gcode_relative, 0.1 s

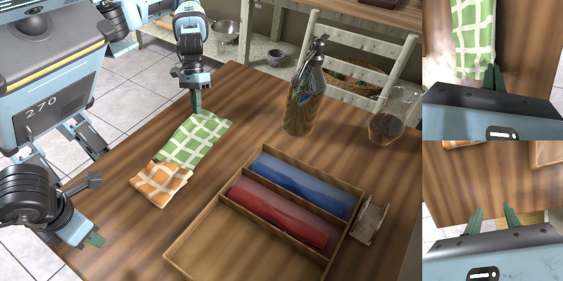R 509 -205 860, 0 26 -97, 100 2 0, 45. L 375 303 786, 34 -33 -88, -91 14 -40, 2. Base. Camera 897 -307 1446, -43 56 -71, 80 60 0

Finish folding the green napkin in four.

T2 G91 G1 X-1.1 Y0.4 Z-1.5 A0.0 B0.0 C0.0 S0.0
